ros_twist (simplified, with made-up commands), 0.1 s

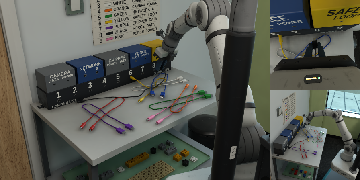R 748 -16 63, 41 16 -90, 37 -93 0, 17. Camera -541 491 574, 87 -26 -42, -29 -96 -2

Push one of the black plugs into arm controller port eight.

twist: {linear: {x: 0.043, y: -0.016, z: -0.052}, angular: {x: 0.00, y: 0.00, z: 0.00}}
gripper: {position: 0.000}
